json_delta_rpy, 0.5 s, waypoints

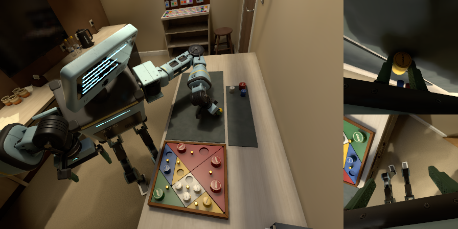R 413 -129 274, 0 0 -100, 0 -100 0, 110. L 279 542 26, 4 59 -81, -100 7 0, 31. Base. Camera 829 62 767, -67 23 -70, 48 86 -17

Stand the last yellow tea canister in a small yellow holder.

{"right": {"position": {"x": 0.1, "y": 0.2, "z": 0.0}}, "left": {"position": {"x": 1.8, "y": 13.5, "z": 34.9}, "rotation": {"roll": -3.2, "pitch": -2.1, "yaw": 2.3}, "grip": 0.20}, "base": {"forward": 0.0, "left": 0.1, "turn_left": 0.0}}
